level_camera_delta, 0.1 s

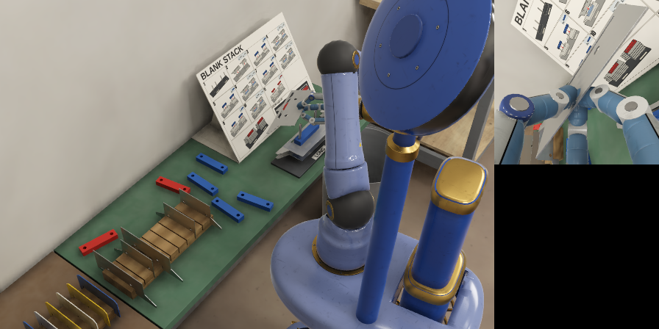R 146 1189 1448, -90 26 35, 24 96 -10, 0, tips 0 -7 146, 5 4 145, -5 4 145. Base. Camera 1379, -1 70 72, 100 1 0

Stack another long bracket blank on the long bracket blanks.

R536516511504517506537t500527481i469481469m531481470 B500500500
